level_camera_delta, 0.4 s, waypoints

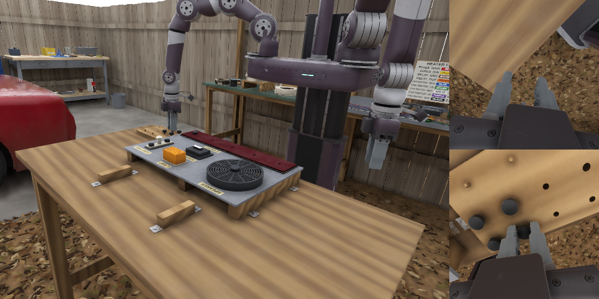R -220 371 1259, 0 100 0, -53 0 85, 19. L 411 280 712, 0 100 0, 20 0 98, 35. Base. Camera 413, 2 35 94, 100 -5 0

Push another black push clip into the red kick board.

R500490500500500500481 L500500500500500500500 B500500500
